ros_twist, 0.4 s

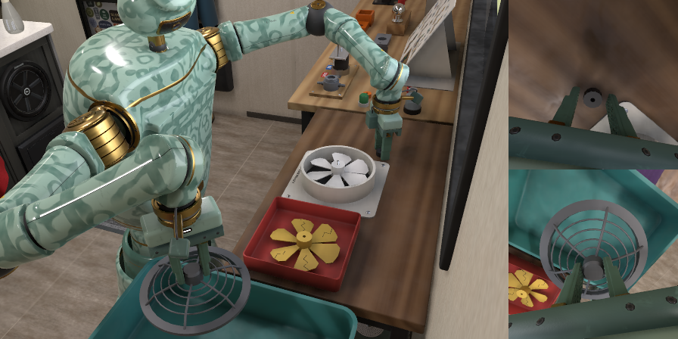R 401 -411 153, 1 0 -100, -72 -70 0, 31. L 594 224 15, 1 0 -100, 47 -88 1, 41. Base. Camera 725 -830 714, -35 73 -58, 92 39 -7

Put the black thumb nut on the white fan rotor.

right_twist: {linear: {x: 0.000, y: 0.000, z: 0.000}, angular: {x: 0.00, y: 0.00, z: 0.00}}
right_gripper: {position: 0.000}
left_twist: {linear: {x: 0.001, y: 0.000, z: -0.001}, angular: {x: 0.00, y: 0.00, z: 0.00}}
left_gripper: {position: 0.001}
cmd_vel: {linear: {x: 0.000, y: 0.000}, angular: {z: 0.000}}
